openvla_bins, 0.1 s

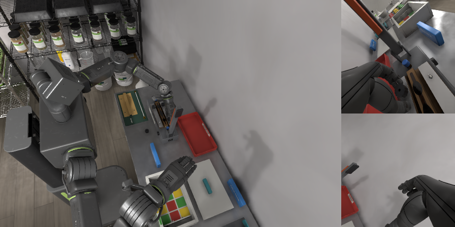R 22 182 658, 27 23 94, 60 -80 2, 81, tips 13 -10 103, 18 89 104, 3 90 105, -11 90 102, -24 88 86. L -8 29 1280, -8 58 81, -50 -73 47, 33, tips 13 -16 105, 20 -61 105, 6 -61 106, -8 -34 55, -18 -33 49. Base. Camera 1978, 7 -59 -80

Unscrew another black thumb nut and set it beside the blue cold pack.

128 128 128 128 128 128 255 128 128 128 128 128 128 128 128 128 128 128 128 128 128 128 128 128 127 124 154 163 93 128 126 128 128 128 128 128 130 128 128 128 128 128 128 129 128 128 128
